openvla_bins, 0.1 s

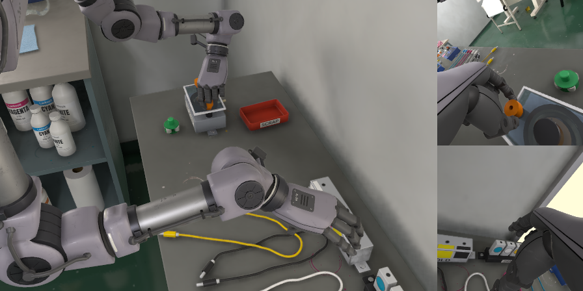R 193 156 803, 33 67 66, 92 -8 -39, 96, tips 15 -12 123, 26 105 124, 5 106 125, -16 106 122, -40 102 103. L -29 -127 1274, 4 75 66, 27 -64 72, 9, tips 11 -29 123, 22 -63 125, 5 -44 68, -11 -40 60, -27 -38 55. Base. Camera 838, -5 -75 -66

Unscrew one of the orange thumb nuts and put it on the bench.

128 128 128 128 128 128 255 128 128 128 128 128 128 128 128 128 128 128 128 128 128 128 128 128 128 128 123 124 0 128 128 128 128 128 128 128 128 128 128 128 128 128 128 128 128 128 128
